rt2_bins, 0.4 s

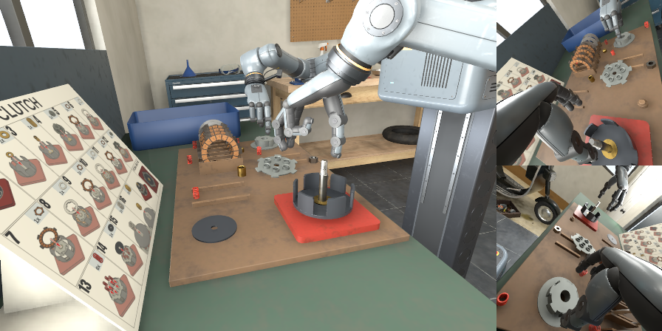R 464 -264 77, 0 0 -100, 35 94 0, 50, tips 17 1 124, 28 91 125, 6 44 75, -13 40 67. L 565 144 146, 0 0 -100, -49 87 0, 78, tips 17 -2 124, 28 -96 126, 6 -97 125, -13 -40 67. Base. Camera 849 541 310, -35 -86 -38, -92 40 -6

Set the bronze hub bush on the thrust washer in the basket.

0 128 128 128 128 128 128 122 128 128 128 128 128 128 128 128 128 128 128 128 147 47 105 127 128 194 140 128 116 128 127 139 128 128 140 128 128 128 128 128 128 128
